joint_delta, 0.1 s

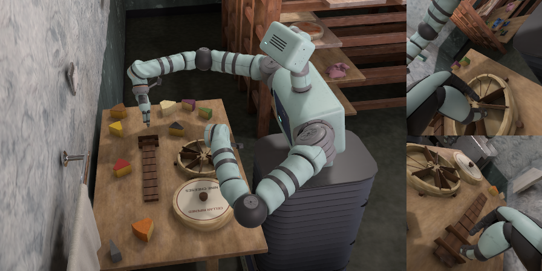R joints 85 56 -60 63 148 -95 -39, 612 -209 125, -1 1 -100, 0 100 1, 12, tips 13 22 105, 13 56 106, 5 36 63. L joints 76 57 -55 129 110 -68 10, 367 22 125, 0 -9 -100, 6 99 -9, 8, tips 12 -25 105, 13 -54 105, 5 -37 59. Torso joints 175. Base. Camera 550 1127 1098, -9 -78 -62, -99 13 -2

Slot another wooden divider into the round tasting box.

R464488506502469532472498t499500500i500499500m500500500 L510656558550548512584499t500500500i500501500m500500501 B500500500
